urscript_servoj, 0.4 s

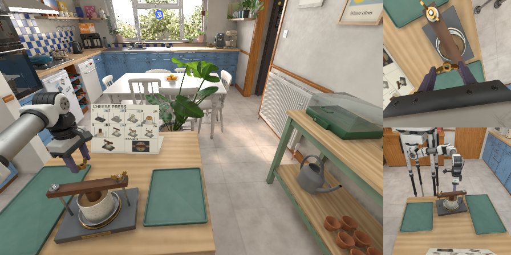R joints -87 104 86 75 77 97 100, 634 449 275, 0 -1 -100, -100 -3 0, 52. Torso joints 679. Base. Camera 259 11 692, 84 11 -53, 13 -99 0
servoj([-1.5251, 1.8086, 1.5045, 1.3092, 1.3512, 1.6937, 1.7374])
rq_move(134)
set_torso([0.679])
set_base([0.000, 0.000, 0.0000])

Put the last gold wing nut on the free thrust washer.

servoj([-1.5774, 1.7983, 1.5251, 1.1356, 1.3780, 1.7053, 1.8430])
rq_move(156)
set_base([0.000, 0.000, 0.0001])
